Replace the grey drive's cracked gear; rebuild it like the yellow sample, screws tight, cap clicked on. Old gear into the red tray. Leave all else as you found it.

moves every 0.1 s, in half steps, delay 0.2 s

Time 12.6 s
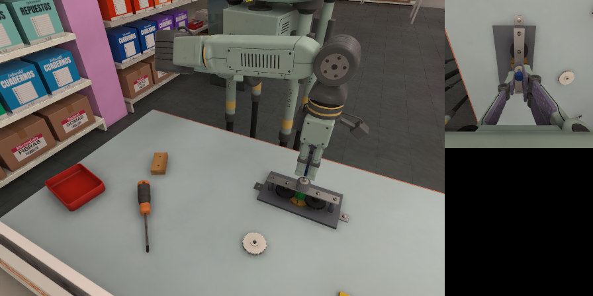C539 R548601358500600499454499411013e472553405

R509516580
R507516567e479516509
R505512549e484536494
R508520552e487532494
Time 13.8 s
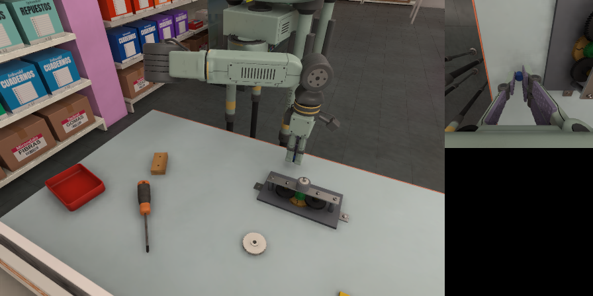C539 R552624391500600500454499411013e463563408

R500502500
hold
hold
R500500500500500500516
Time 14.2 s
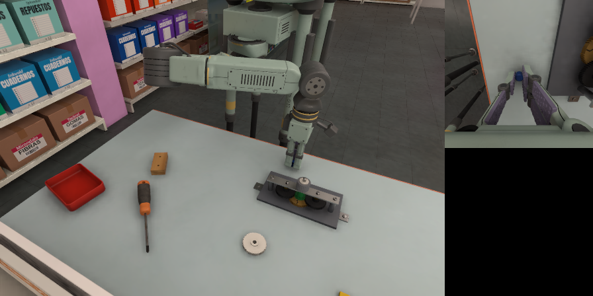C539 R552626391500600499454499411013e463563408

hold
hold
hold
hold
hold
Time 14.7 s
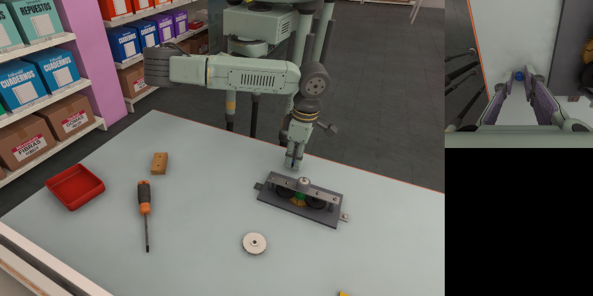C539 R552626391500600499454499411029e463563408

R500498500
R500492500
R500482500
R500472500
R500452496500500500515
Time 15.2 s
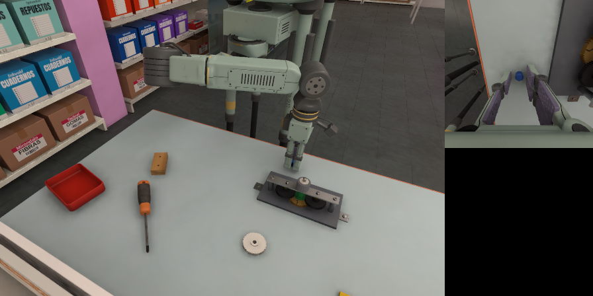C539 R552625391500600499454499411029e463563408

R499430487
R497418469
R494420447
R493436433
